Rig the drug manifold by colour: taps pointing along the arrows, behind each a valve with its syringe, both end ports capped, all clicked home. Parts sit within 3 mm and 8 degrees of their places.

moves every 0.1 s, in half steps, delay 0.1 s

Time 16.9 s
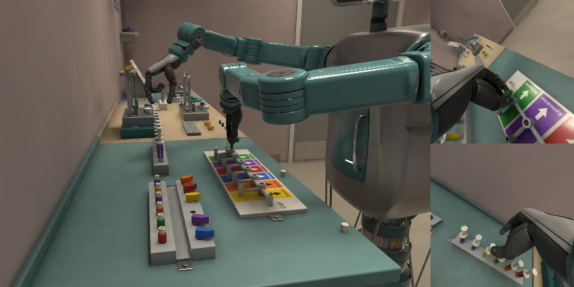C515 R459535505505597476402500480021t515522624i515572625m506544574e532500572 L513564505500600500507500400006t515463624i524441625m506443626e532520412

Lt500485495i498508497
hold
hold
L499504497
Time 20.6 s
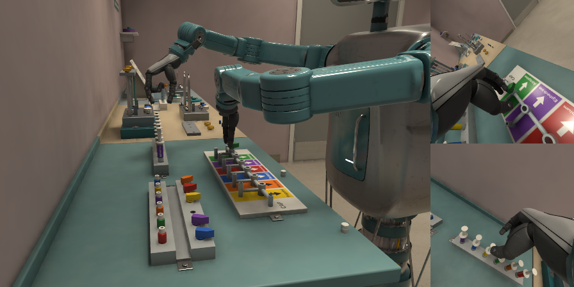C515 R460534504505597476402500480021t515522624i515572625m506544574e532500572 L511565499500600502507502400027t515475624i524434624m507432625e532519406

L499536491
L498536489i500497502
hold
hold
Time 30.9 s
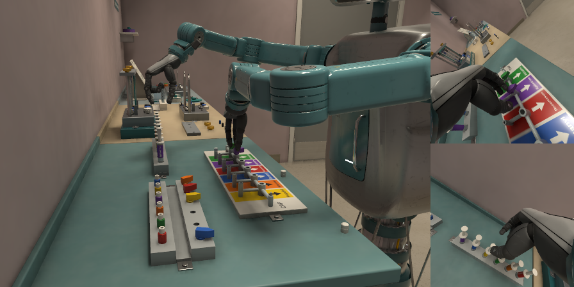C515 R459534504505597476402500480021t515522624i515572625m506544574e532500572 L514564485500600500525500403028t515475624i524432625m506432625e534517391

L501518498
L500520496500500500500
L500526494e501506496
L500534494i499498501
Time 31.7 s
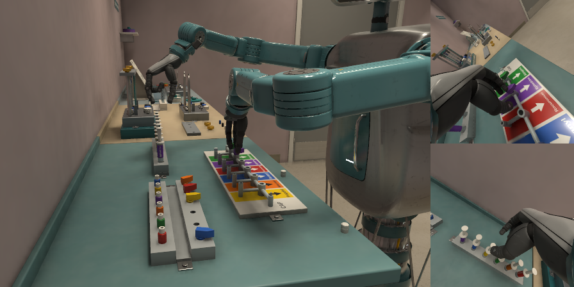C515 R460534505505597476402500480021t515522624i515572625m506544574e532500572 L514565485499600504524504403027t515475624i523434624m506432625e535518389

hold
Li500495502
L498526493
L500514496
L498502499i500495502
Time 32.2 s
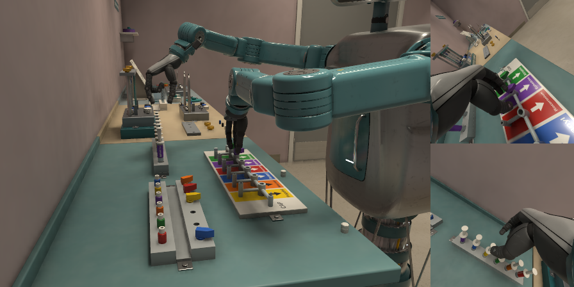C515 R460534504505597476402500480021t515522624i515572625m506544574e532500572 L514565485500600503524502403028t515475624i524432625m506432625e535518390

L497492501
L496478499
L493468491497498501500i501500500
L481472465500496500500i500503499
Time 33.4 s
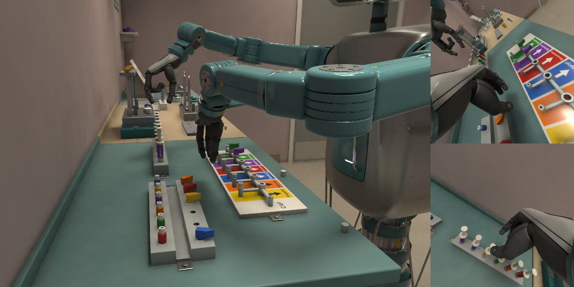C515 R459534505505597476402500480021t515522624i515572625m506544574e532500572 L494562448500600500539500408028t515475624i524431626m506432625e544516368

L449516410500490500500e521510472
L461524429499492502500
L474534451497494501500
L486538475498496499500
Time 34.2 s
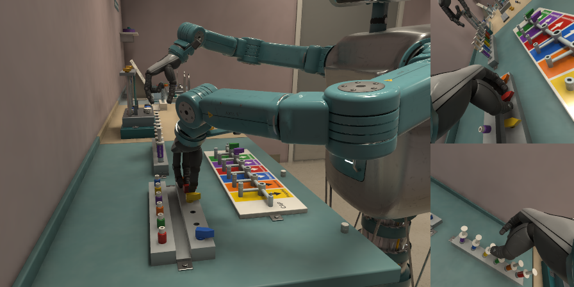C515 R459534505505597476402500480021t515522624i515572625m506544574e532500572 L484572431500600500545500411028t515475624i524431626m506432625e548521364

Lt500497500i500504500m500503500
Lt500495500i500506500m500505500
Li500506500m500505500
Lt500496500i500507500m500505500
L500502500t500496500i500507500m500505500
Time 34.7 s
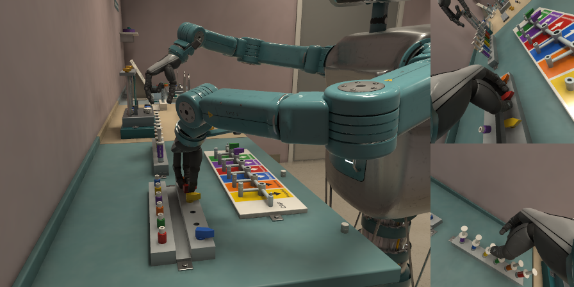C515 R459534505505597476402500480021t515522624i515572625m506544574e532500572 L484572431500600500545500411019t515471624i524437626m506437625e548521364

Lt500496500i500507499m500505500
Lt500496500i500507499m500505500
Lt500495500i500506500m500505500
Lt500497499i499502499m500501499
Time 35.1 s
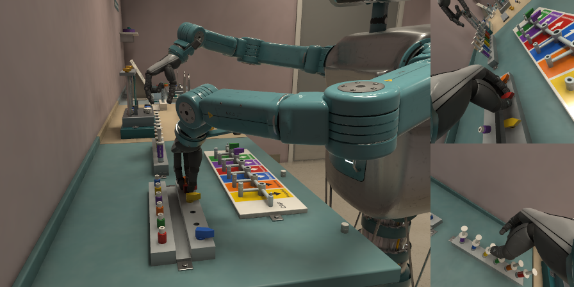C515 R459534505505597476402500480021t515522624i515572625m506544574e532500572 L484572431500600500545500411009t515468625i524444626m506442626e548521364

Lt501491497i498504498m500504498
Lt502484494i498506496m499506496
Lt502483494i498508497m499508496
L500496500t502483494i498509496
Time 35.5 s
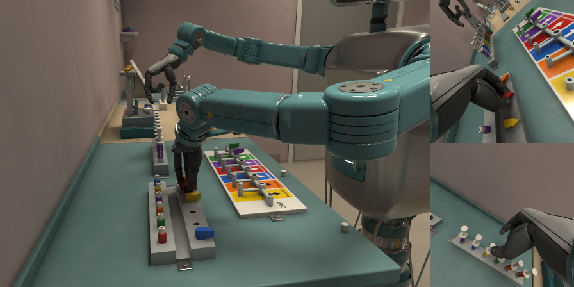C515 R459534504505597476402500480021t515522624i515572625m506544574e532500572 L484572431500600500545500411007t515466624i524444625m506443625e548521364

L500482500t502484495i498510497
L502466501
L506456507500502500500
L513454518500504500500
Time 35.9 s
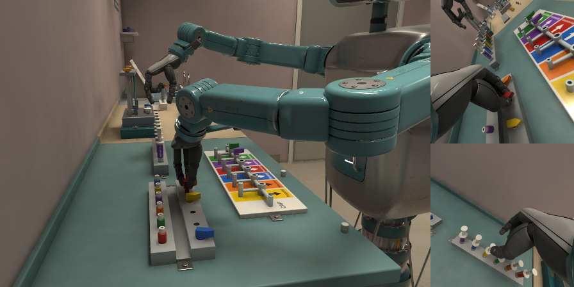C515 R459534505505597476402500480021t515522624i515572625m506544574e532500572 L485568431500600500545500411007t515466624i524444626m506443625e548519363

L529460543500506500500
L548472565500510500500e489482511
L560482579500514500500e485482518
L562488584500516500500
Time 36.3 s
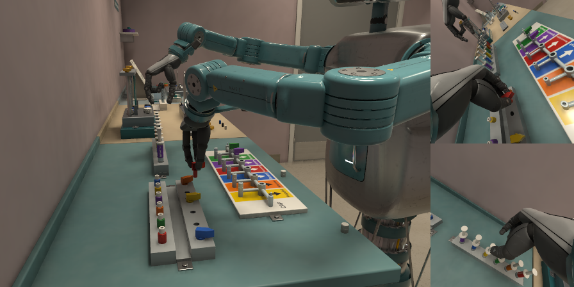C515 R459534505505597476402500480021t515522624i515572625m506544574e532500572 L492560441500600499540500408007t515466624i524445626m506443625e546515365

L563492588501516498500
L564492589501516498500
L565492587502516501500
L564494584502516501500
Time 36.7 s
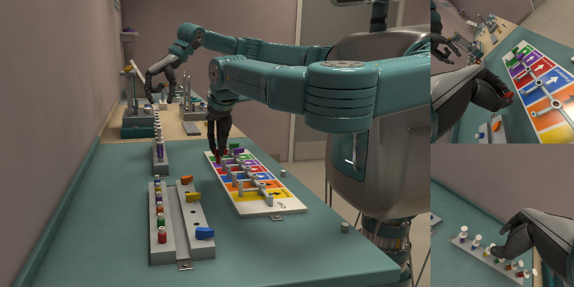C515 R459535505505597476402500480021t515522624i515572625m506544574e532500572 L506558460500600499529499404007t515466624i524445626m506443625e541514373

L558498578500512500500
L551504569500510500500e478494545
L533514547
L517522524501504498500
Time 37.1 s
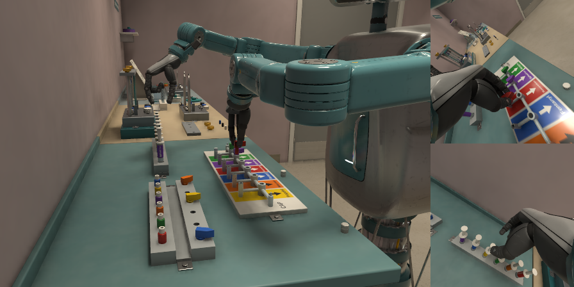C515 R459535505505597476402500480021t515522624i515572625m506544574e532500572 L517558476499600500521500402007t515466624i524445626m506443625e537513382

L506518507
hold
Lt501484495i498510496m500507497
L500500500
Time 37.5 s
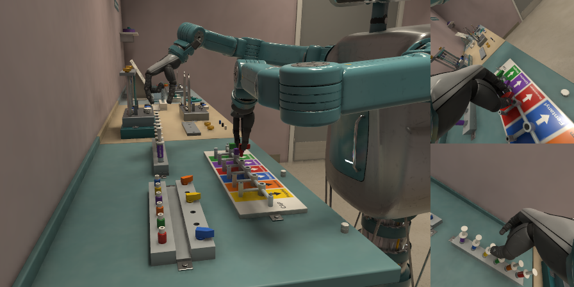C515 R459534504505597476402500480021t515522624i515572625m506544574e532500572 L519561477500600500520500402007t515466624i524445626m506443625e536515383

hold
L500502500502496501500
L502504501502490501500
L502504501500488500500
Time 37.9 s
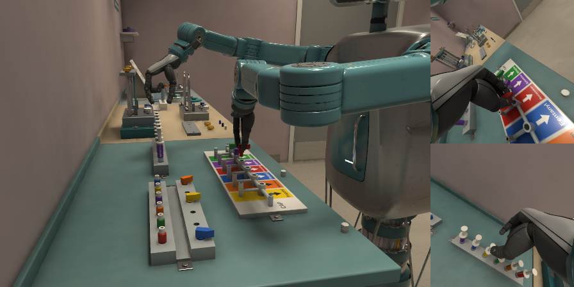C515 R459534505505597476402500480021t515522624i515572625m506544574e532500572 L519561477500600500521500402007t514466624i523445626m506443625e537515383

L499506502498488499500
L499508502
L500512500
R500500500 L501516498
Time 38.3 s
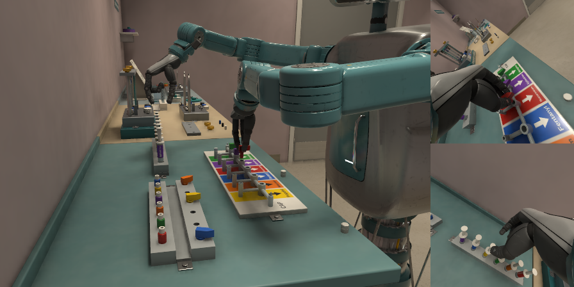C515 R459534505505597476402500480021t515522624i515572625m506544574e532500572 L519563478500600500528500404007t514466624i523445626m506443625e536516383

L501518498
L500512500
hold
hold
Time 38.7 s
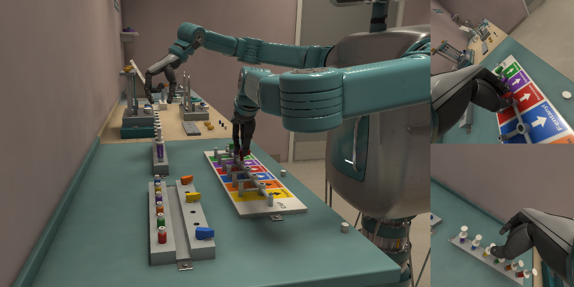C515 R459535505505597476402500480021t515522624i515572625m506544574e532500572 L519566477500600500528500404007t514466624i523445626m506443625e537517383

hold
L500506500t501492497i499505498m500504498
L500512500t501500500i500501500m500501500
L500512500t500501500i500499500m500499500
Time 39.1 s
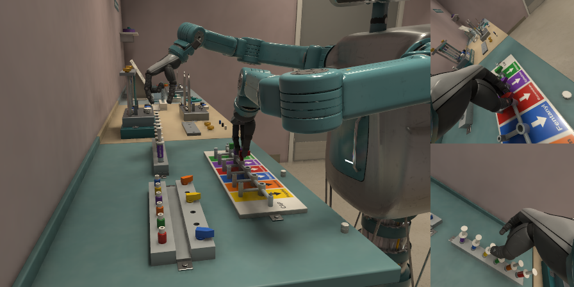C515 R459534505505597476402500480021t515522624i515572625m506544574e532500572 L519567477500600500528500404008t514467624i524445626m506443625e537518383

L500508500t500501500i500498500m500498500
L500502500t500501500i500498500m500497500
L500494500t500502500i500497500m500497500
L500480500t500508500i500489500m500492500
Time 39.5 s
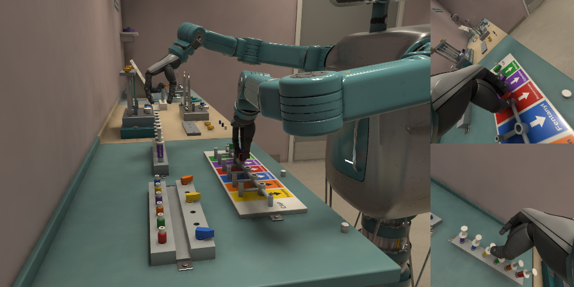C515 R459534505505597476402500480021t515522624i515572625m506544574e532500572 L519567477500600500528500404013t514469625i524442626m506440625e537518383

L500470496t501507500m500492500
L493476474t501504500
L488492453
L491504462
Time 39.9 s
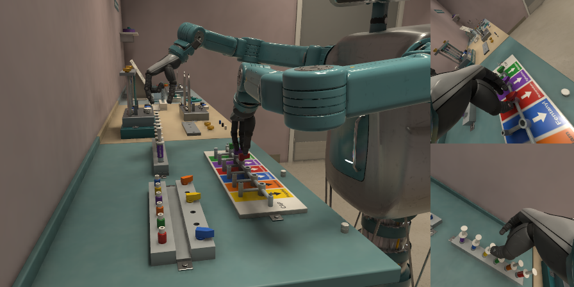C515 R459534505505597476402500480021t515522624i515572625m506544574e532500572 L518563472500600500528500404028t515475625i524432626m506432625e538516378

L497508486
L501516498
L501524496e504506495
L501532492i500499500e504508495
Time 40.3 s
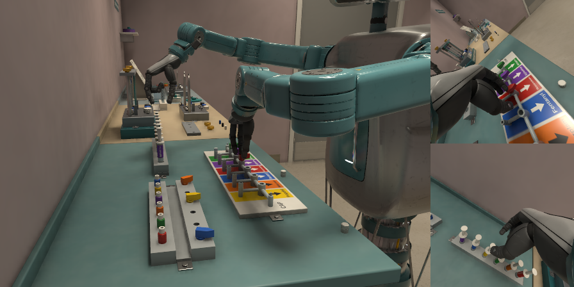C515 R459534505505597476402500480021t515522624i515572625m506544574e532500572 L517564471500600501528501404027t515475625i523433625m506432625e540517377

L502540490
Li500498501
L502538490
L502538490492500499500i501497501
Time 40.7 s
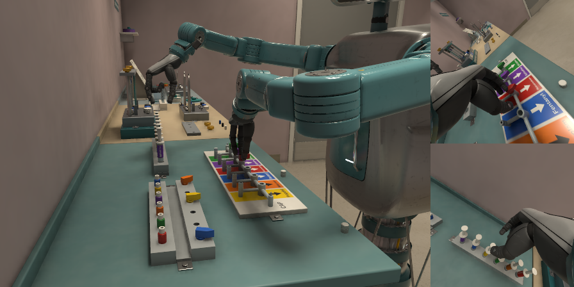C515 R460534505505597476402500480021t515522624i515572625m506544574e532500572 L517565471499600504528504404027t515475625i523433624m506432625e540518376

Li501497502
hold
L501534492i500497502
L502526494
L501516496i500496502
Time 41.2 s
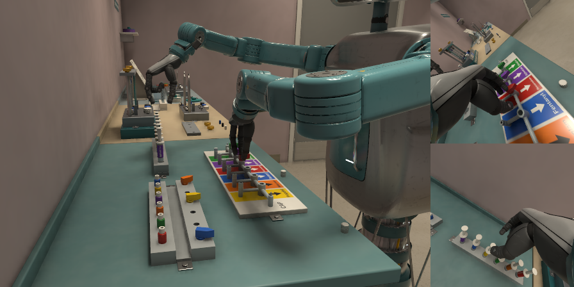C515 R460534505505597476402500480021t515522624i515572625m506544574e532500572 L517565471499600504528504404028t515475625i524433624m506432625e540518375

L501504498
L500492500
L499480497
L497470490498502499500i501500500
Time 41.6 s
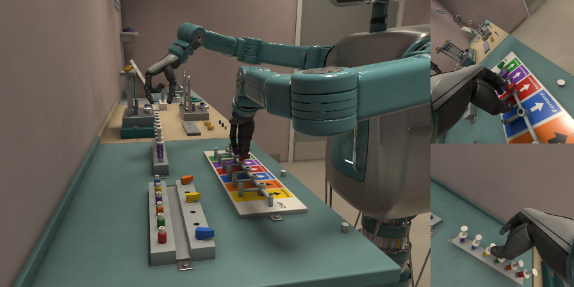C515 R459535505505597476402500480021t515522624i515572625m506544574e532500572 L517563470500600500528500404029t515475625i524429626m506432625e539516376

L491472467500504500500i500502499
L484480440500506500500
L478490417500510500500
L475500403500512500500
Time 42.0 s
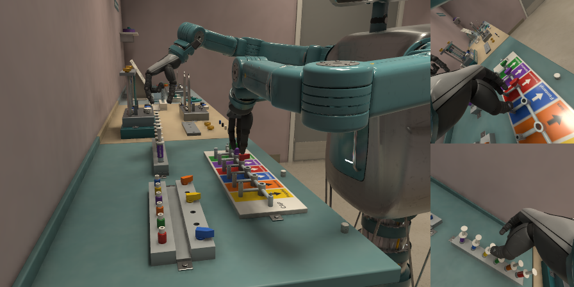C515 R459534505505597476402500480021t515522624i515572625m506544574e532500572 L514558459500600501523501403028t515475625i524431625m506432625e544514368

L473508398498514499500
L473508398498514499500e543502450
L474508396498514499500e540500457
L474508396500516500500e535504464
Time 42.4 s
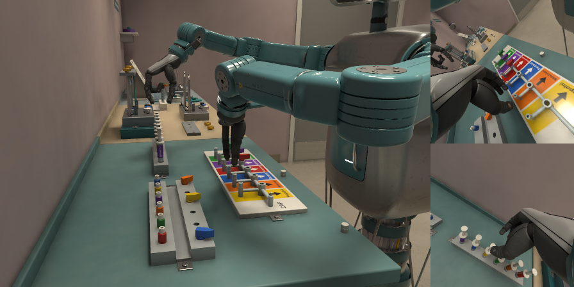C515 R459534505505597476402500480021t515522624i515572625m506544574e532500572 L509560437500600500513500401028t515475625i524431625m506432625e553515357

L474510396500518500500
L473510398497516501500
L473508398497516501500
L473508398498516499500
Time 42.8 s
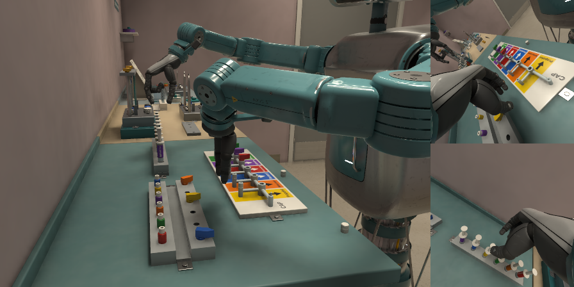C515 R459534505505597476402500480021t515522624i515572625m506544574e532500572 L503561415500600500501500400028t515475625i524431625m506432625e559517352

L474508396500516500500
L473510398500514500500e500494500
L474512400497512501500
L476512407497512501500
